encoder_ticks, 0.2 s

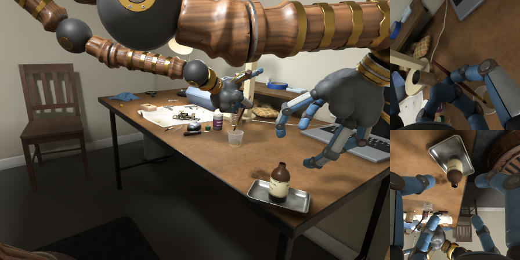R joints 43 46 -19 51 42 -109 -158, 708 -525 187, -1 51 -86, -72 59 36, 100, tips 0 -60 179, 60 0 179, 0 60 179, -60 0 179. L joints -13 41 -47 49 -29 -49 165, 914 -140 154, 86 0 -51, 1 -100 0, 0, tips 0 3 166, 145 0 158, 0 -15 165, 26 0 113. Torso joints 482. Camera 197 -811 398, 54 77 -34, 82 -57 2
2532,2569,1831,2626,2523,813,246,100,0,-60,179,60,0,179,0,60,179,-60,0,179,1898,2512,1517,2604,1722,1495,3922,0,0,3,166,145,0,158,0,-15,165,26,0,113,482

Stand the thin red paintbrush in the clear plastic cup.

2532,2569,1831,2626,2524,813,246,101,0,-60,180,59,0,179,0,60,179,-60,0,179,1875,2524,1523,2546,1711,1524,3956,0,0,1,164,146,0,158,0,-9,161,26,0,113,482
